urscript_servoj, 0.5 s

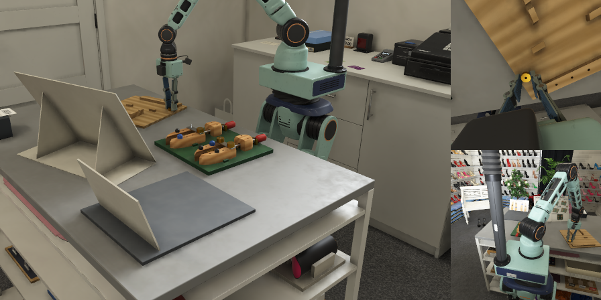R joints 33 38 -5 107 6 35 -45, 408 -286 35, 0 1 -100, 5 -100 -1, 24. Torso joints 429. Base. Camera 1462 1218 638, -61 -68 -40, -75 66 1
servoj([0.5809, 0.6709, -0.0868, 1.8714, 0.1012, 0.6116, -0.7803])
rq_move(211)
set_torso([0.429])
set_base([0.000, 0.000, 0.0000])

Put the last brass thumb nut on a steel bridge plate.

servoj([0.5554, 0.6065, -0.0887, 1.8798, 0.0878, 0.6658, -0.7676])
rq_move(227)
set_base([0.000, 0.000, -0.0004])
